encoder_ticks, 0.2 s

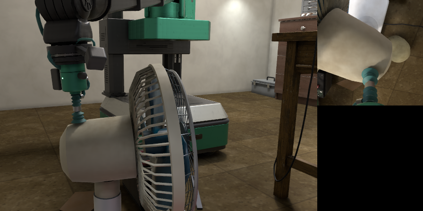R joints 37 79 291 208 4 -80 -62, 818 -569 378, 2 7 -100, 41 -91 -5, 0. Torso joints 258. Camera 1303 -666 500, -87 44 -19, 45 89 1
2472,2947,291,208,2090,1133,1343,0,258

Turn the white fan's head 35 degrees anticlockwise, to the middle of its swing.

2470,2947,294,212,2087,1128,1260,0,258
